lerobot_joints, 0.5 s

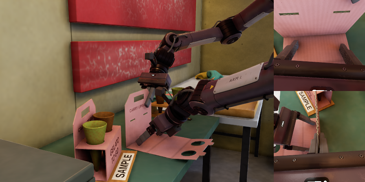R joints 50 32 -66 76 -48 1 -139, 563 -11 118, 19 68 -71, 96 -27 0, 1. L joints 25 32 -68 87 0 -34 -128, 534 42 17, 65 -31 -70, -43 -90 0, 102. Torso joints 781. Base. Camera 354 840 334, 27 -94 -19, -96 -27 -1
{"right_j1.pos": 50.3, "right_j2.pos": 31.8, "right_j3.pos": -66.4, "right_j4.pos": 76.0, "right_j5.pos": -48.2, "right_j6.pos": 0.9, "right_j7.pos": -139.3, "right_grip.pos": 1, "left_j1.pos": 25.0, "left_j2.pos": 32.2, "left_j3.pos": -68.0, "left_j4.pos": 87.4, "left_j5.pos": -0.3, "left_j6.pos": -34.3, "left_j7.pos": -127.5, "left_grip.pos": 93, "t1.pos": 780.6, "forward.pos": 0.0, "left.pos": 0.0, "turn_left.pos": 0.0}

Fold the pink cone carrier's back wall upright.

{"right_j1.pos": 49.3, "right_j2.pos": 35.4, "right_j3.pos": -65.0, "right_j4.pos": 77.7, "right_j5.pos": -47.3, "right_j6.pos": 0.7, "right_j7.pos": -138.0, "right_grip.pos": 0, "left_j1.pos": 20.6, "left_j2.pos": 38.9, "left_j3.pos": -65.8, "left_j4.pos": 101.9, "left_j5.pos": -4.1, "left_j6.pos": -44.0, "left_j7.pos": -124.8, "left_grip.pos": 66, "t1.pos": 779.9, "forward.pos": -0.1, "left.pos": 0.0, "turn_left.pos": 0.0}
